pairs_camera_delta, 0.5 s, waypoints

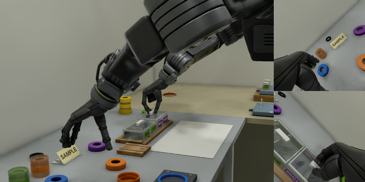R 54 68 1299, 4 98 21, -95 -3 32, 7, tips 12 29 105, 20 50 105, 4 49 105, -8 35 48, -17 32 45. L -109 122 854, 3 98 20, 92 5 -39, 81, tips 13 10 103, 18 -89 104, 3 -90 105, -11 -90 102, -24 -88 86. Camera 385, -3 -98 -20

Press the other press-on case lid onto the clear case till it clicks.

R: position x=+1 y=+9 z=+2 grip=-7 thumb thumb_x=+1 thumb_y=+15 thumb_z=-5 index index_x=-1 index_y=-7 index_z=-2 middle middle_x=+0 middle_y=-8 middle_z=-3 ring ring_x=+0 ring_y=-1 ring_z=+0 little little_x=+1 little_y=+0 little_z=+0 | L: position x=+0 y=+0 z=+0 rotation rx=+0.0 ry=+0.0 rz=+0.1
